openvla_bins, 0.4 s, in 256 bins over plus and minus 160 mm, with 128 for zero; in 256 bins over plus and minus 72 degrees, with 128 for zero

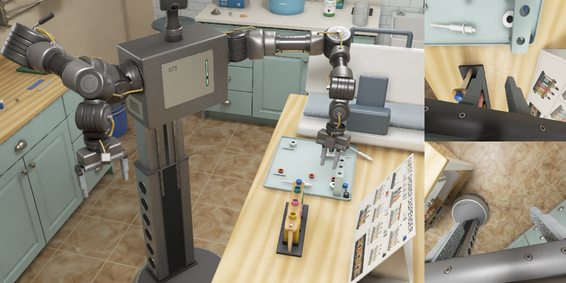R -291 114 1376, 3 85 53, -80 34 -50, 110. L 427 82 1855, -9 92 38, 85 27 -45, 35. Base. Camera 1230, -3 -85 -53

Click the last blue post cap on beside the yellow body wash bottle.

128 128 128 128 128 128 255 197 120 164 118 165 167 81 128 128 128
